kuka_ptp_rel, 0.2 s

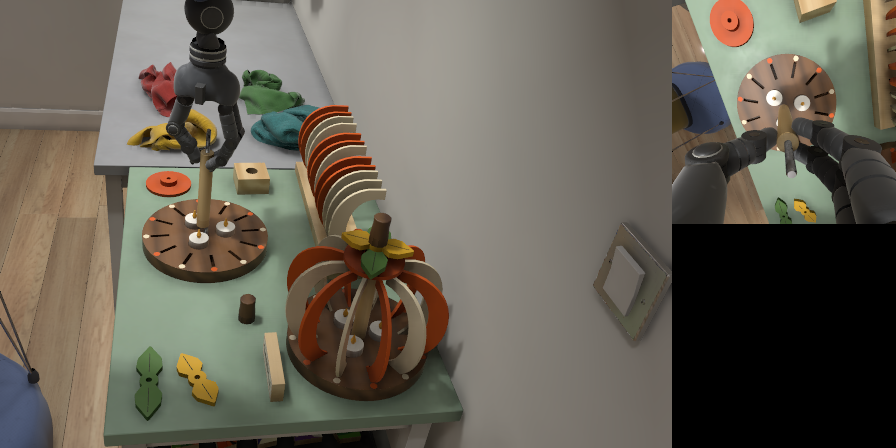R joints 127 19 -136 122 -46 14 -158, 633 -77 200, 0 0 -100, 95 -31 0, 12, tips 0 -18 176, 15 18 178, -15 16 178. Torso joints 690. Base. Camera 580 -1170 830, 23 79 -57, 97 -19 13

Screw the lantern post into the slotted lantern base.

PTP_REL {A1 -0.25, A2 0.48, A3 0.51, A4 0.25, A5 -0.61, A6 -0.66, A7 -0.20}
GRIP(0.0)
SET_torso({t1 -0.9})
